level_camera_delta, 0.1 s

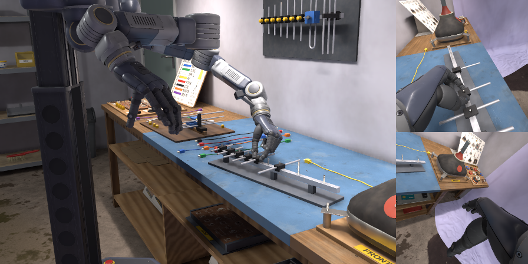R -102 188 822, 0 100 0, 91 0 -42, 96, tips 15 -12 123, 21 106 124, 4 106 125, -13 107 122, -28 104 102. L 178 387 1188, -35 89 -30, -61 2 79, 4, tips 16 -33 125, 16 -61 125, 6 -45 63, -10 -42 57, -22 -41 51. Base. Camera 452, -1 24 97, 100 4 0

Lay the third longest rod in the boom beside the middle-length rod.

R500500500 L499502500500500500496t500491497i501509498m500500500r500499499l500500500 B500500500
